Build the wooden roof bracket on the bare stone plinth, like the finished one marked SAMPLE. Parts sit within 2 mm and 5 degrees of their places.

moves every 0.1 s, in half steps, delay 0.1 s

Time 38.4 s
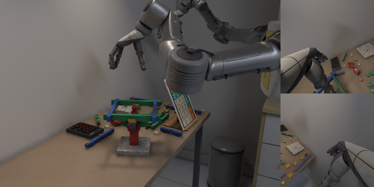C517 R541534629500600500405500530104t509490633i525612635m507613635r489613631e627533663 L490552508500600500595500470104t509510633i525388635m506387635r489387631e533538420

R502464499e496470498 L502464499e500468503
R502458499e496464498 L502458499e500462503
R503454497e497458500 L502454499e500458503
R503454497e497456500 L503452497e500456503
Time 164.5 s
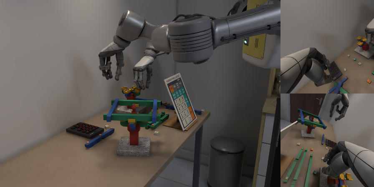C517 R506593567506600494428500430016t516535635i525566636m507566635r489544572e587563642 L473566510500600500582500442025t515470634i526429636m507428636r489457571e534520414

R511510478497462497500
R512512480499462498500
R512510477499462498500
R512510477499462498500
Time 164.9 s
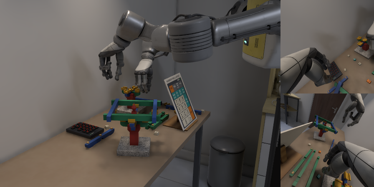C517 R508595562509599495451500413016t516535635i525566636m507566635r489544572e582560642 L473566510500600500582500442025t515470634i526429636m507428636r489457571e534520414

R512510477497464497500
R512512477499464496500
R512512477500462497500
R512510477499462498500
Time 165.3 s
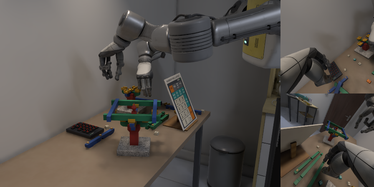C517 R511598557513599497478500403016t516535635i525566636m507566635r489544572e576558639 L473566510500600500582500442025t515470634i526429636m507428636r489457571e534520414

R512510477499462498500
R511512478500462497500
R512512477500462497500
R512512477500462497500
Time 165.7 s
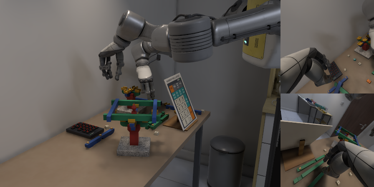C517 R513601553515599501507500400016t516535635i525567636m507566635r489544572e568557634 L473566510500600500582500442025t515470634i526429636m507428636r489457571e534520414

R514512476502462499500
R514512476502464499500
R514514476502462496500
R512516477503462497500
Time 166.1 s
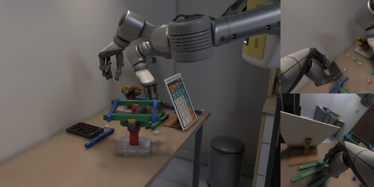C517 R515605548515599505534500406016t516535635i525567636m507566635r489544572e561557627 L473566509500600500582500442025t515470634i526429636m507428636r489457571e534520414

R514514476502462499500
R514516476502462499500
R515518477502464499500
R514518476502464499500
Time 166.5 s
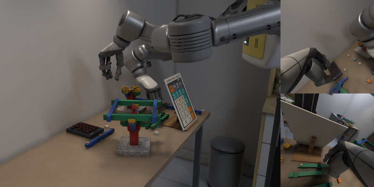C517 R518609543514598511560500420016t516535635i525567636m507566635r489544572e554557618 L473566509500600500582500442025t515470634i526429636m507428636r489457571e534520414

R514520476502462499500
R513524479503462497500
R513526481503464497500
R510530484502470499500
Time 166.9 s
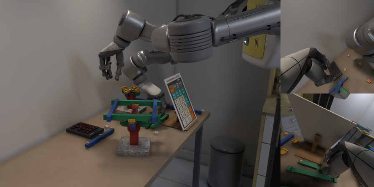C517 R520614539513598516580500440016t516535635i525567636m507566635r489544572e549557608 L473566509500600500582500442025t515470634i526429636m507428636r489457571e534520414

R508530488501478502500e486500467
R506520495501488502500e489496480
hold
hold
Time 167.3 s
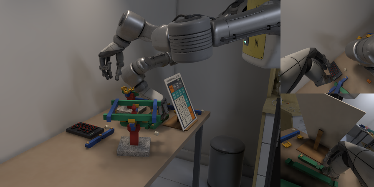C517 R521619537510598518587500452016t516535635i525567636m507566635r489544572e547557602 L473566509500600500582500442025t515470634i526429636m507428636r489457571e534520414

hold
R503510500
R503520500
R503520497
R502514499
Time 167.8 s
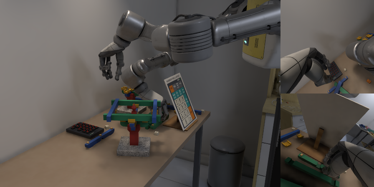C517 R521621537510598518587500451016t516535635i525567636m507566635r489544572e547558602 L473566509500600500582500442025t515470634i526429636m507428636r489457571e534520414

R503508500
hold
hold
hold
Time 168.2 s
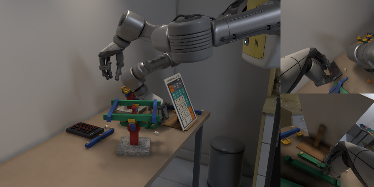C517 R521624537510598518587500451016t516535635i525567636m507566635r489544572e547559601 L473566509500600500582500442025t515470634i526429636m507428636r489457571e534520414

R500498503t500497500i500503500m500503500
R498498501t499494500i500506500m500507500
R497498503
hold
hold
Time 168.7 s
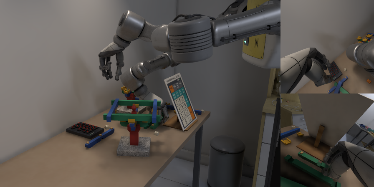C517 R521624537510598518587500451026t515530634i525571636m507572635r489544572e547559601 L473566509500600500582500442025t515470634i526429636m507428636r489457571e534520414

hold
hold
R503506500t501505500i500496500m500497500
R504512499t501507500i500494500m500495500
R504508499i500494500
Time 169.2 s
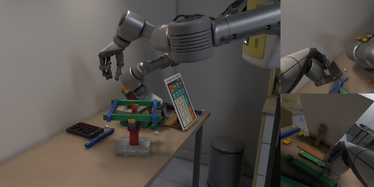C517 R521624537510598518587500451026t515530634i525572636m507573635r489544572e547559601 L473566509500600500582500442025t515470634i526429636m507428636r489457571e534520414

Rt501505500i500494500m500495500
Rt501505500i500494500m500495500
Ri500494500m500495500
Rt500500499i500499499m500495500
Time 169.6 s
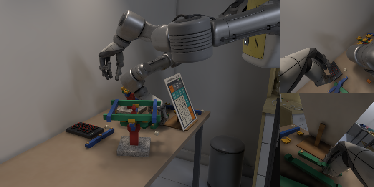C517 R521625537510598518587500451013t516537635i526565636m507566635r489544572e548560600 L473566509500600500582500442025t515470634i526429636m507428636r489457571e534520414

Rt500504499i500496499m500499500
Rt501510497i499494498m500498498r500500498
Rt502516496i499492498m500496498r500500497
R501494502t502517494i498492497m500494497r500500497
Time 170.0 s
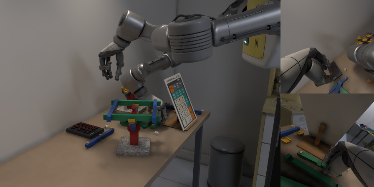C517 R521625537510598518587500451011t516537635i526563636m507564635r489544571e548560600 L473566509500600500582500442025t515470634i526429636m507428636r489457571e534520414

R499470506500506500500t502516495i498491497r500500497
R495446509500514500500t502515495r500500497
R487436519500524500500t501515495r500500497
R479438531500534500500t501515495r500500497
